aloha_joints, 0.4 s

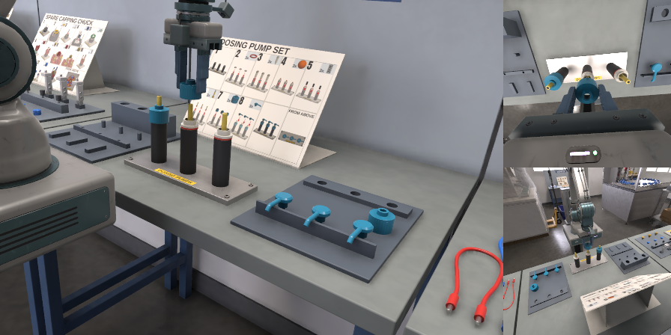R joints 14 6 6 127 -1 46 -7, 415 -52 191, 0 0 -100, -2 -100 0, 42. Torso joints 562. Base. Camera -199 -610 339, 78 51 -36, 57 -82 8
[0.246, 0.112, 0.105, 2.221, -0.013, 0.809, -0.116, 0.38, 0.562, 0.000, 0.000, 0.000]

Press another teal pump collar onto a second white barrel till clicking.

[0.242, 0.187, 0.100, 2.270, -0.026, 0.686, -0.108, 0.27, 0.562, 0.000, 0.000, 0.001]
